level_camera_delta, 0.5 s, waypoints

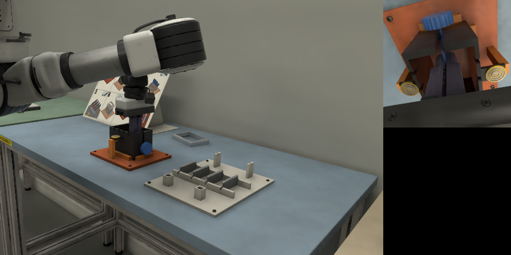R -155 280 952, 0 100 0, -65 0 -76, 2. Base. Camera 346, 1 25 97, 100 -4 0

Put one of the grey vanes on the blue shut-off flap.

R501500500500501499514 B500500500
